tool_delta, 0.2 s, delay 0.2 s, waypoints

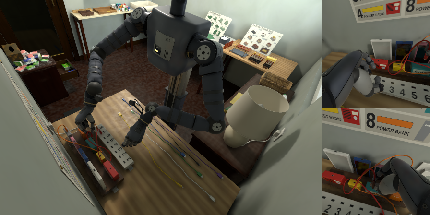R -281 689 444, 32 88 -36, -76 1 -65, 0, tips 15 38 124, 16 54 125, 7 45 64, -10 42 56, -22 41 51. L -106 705 414, -49 87 -5, 20 16 97, 12, tips 18 -28 106, 17 -67 107, 6 -43 74, -10 -40 66, -21 -39 60. Base. Camera 856, 9 72 69, 99 -12 0

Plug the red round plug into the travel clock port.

R487516516498497494500t501510496i502491496m500500500r500500500l500500500 L499500499500500500500t500500500i500500500m500500500r500500499l500500500 B500500500
